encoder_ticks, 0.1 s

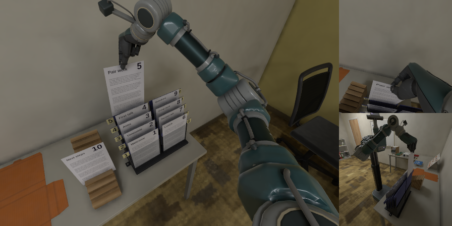R joints 75 43 -41 93 62 -86 49, 647 -172 519, 11 35 -93, 99 -12 7, 0, tips 15 40 124, 17 50 125, 7 45 63, -10 42 56, -22 41 51. Torso joints 825. Base. Camera 126 -47 771, 62 -37 -69, -52 -86 0
2906,2540,1576,3102,2749,1073,2603,0,15,40,124,17,50,125,7,45,63,-10,42,56,-22,41,51,825,0,0,2048

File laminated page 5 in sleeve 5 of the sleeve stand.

2877,2555,1582,3126,2736,1105,2607,1,16,50,121,19,39,121,7,45,63,-10,42,56,-21,41,51,825,0,0,2048
